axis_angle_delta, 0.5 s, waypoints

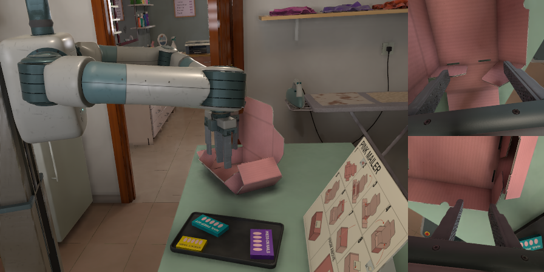R 563 -83 113, 1 -2 -100, 14 -99 2, 50. L 618 109 84, -3 -1 -100, -98 -18 3, 106. Base. Camera 228 -1166 610, 23 92 -33, 96 -26 -6

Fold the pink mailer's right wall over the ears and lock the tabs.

right position: -3.9 -0.4 -5.4; rotation: 0.78 0.62 0.03 1.1
left position: -0.2 0.4 -0.8; rotation: -0.12 0.98 -0.18 5.1; gripper: 11.1
base: 0.0 0.0 0.0
